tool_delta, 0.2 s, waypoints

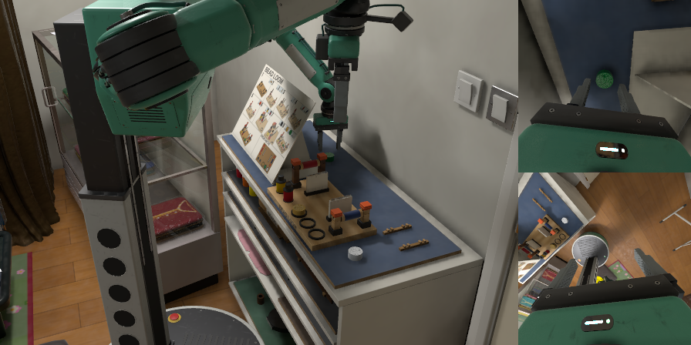R 132 353 877, 0 100 0, -14 0 -99, 110. L 224 847 1689, 0 100 -1, -99 -1 -11, 53. Base. Camera 911, -1 49 87, 100 2 0

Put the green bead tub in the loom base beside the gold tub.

R499500500500500500500 L500500502500500500500 B500500500
